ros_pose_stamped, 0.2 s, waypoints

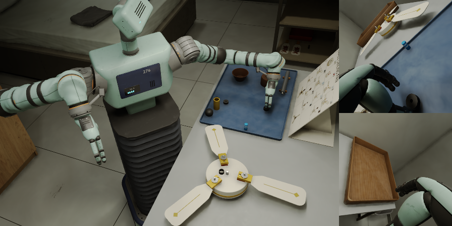R 471 -239 1231, 0 0 -100, 100 0 0, 81, tips 13 -10 103, 18 89 104, 3 90 105. L 189 593 859, 0 -1 -100, -81 59 0, 42, tips 13 -12 105, 17 -67 106, 3 -67 105. Base. Camera 1167 -215 1938, -71 21 -67, 37 92 -10
right_pose: {position: {x: 0.4706, y: -0.2389, z: 1.2312}, orientation: {x: 0.707, y: 0.707, z: 0.000, w: 0.001}}
right_gripper: {position: 0.0806}
right_thumb: {thumb_x: 0.0126, thumb_y: -0.0103, thumb_z: 0.1033}
right_index: {index_x: 0.0178, index_y: 0.0890, index_z: 0.1043}
right_middle: {middle_x: 0.0034, middle_y: 0.0896, middle_z: 0.1053}
left_pose: {position: {x: 0.1889, y: 0.5932, z: 0.8592}, orientation: {x: 0.452, y: -0.892, z: 0.002, w: 0.001}}
left_gripper: {position: 0.0423}
left_thumb: {thumb_x: 0.0127, thumb_y: -0.0118, thumb_z: 0.1046}
left_index: {index_x: 0.0174, index_y: -0.0668, index_z: 0.1057}
left_middle: {middle_x: 0.0033, middle_y: -0.0666, middle_z: 0.1052}
base: {forward: 0.0000, left: 0.0000, turn_left: 0.000}

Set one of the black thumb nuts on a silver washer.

right_pose: {position: {x: 0.4706, y: -0.2391, z: 1.2312}, orientation: {x: 0.707, y: 0.707, z: 0.001, w: 0.001}}
left_pose: {position: {x: 0.1882, y: 0.5941, z: 0.8558}, orientation: {x: 0.454, y: -0.891, z: 0.000, w: 0.001}}
left_gripper: {position: 0.0425}
left_thumb: {thumb_x: 0.0128, thumb_y: -0.0115, thumb_z: 0.1046}
left_index: {index_x: 0.0174, index_y: -0.0666, index_z: 0.1057}
left_middle: {middle_x: 0.0033, middle_y: -0.0667, middle_z: 0.1052}
